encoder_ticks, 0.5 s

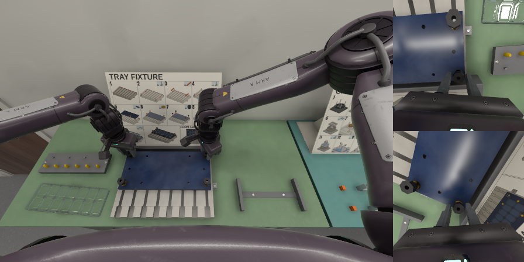R joints 106 9 -130 98 -51 10 -124, 443 -39 82, 0 0 -100, 86 51 0, 34. L joints 81 58 -98 103 -75 -8 125, 444 278 81, 0 0 -100, 16 99 0, 34. Torso joints 820. Base. Head 0 54. Camera 130 2 671, 58 0 -81, 0 -100 0
3250,2153,568,3163,1467,2167,639,34,2968,2711,932,3219,1191,1955,3467,34,820,0,0,2048,2048,2662

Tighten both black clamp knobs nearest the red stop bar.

3257,2151,558,3166,1480,2172,581,0,2962,2712,940,3217,1188,1954,3529,0,820,0,0,2048,2048,2662
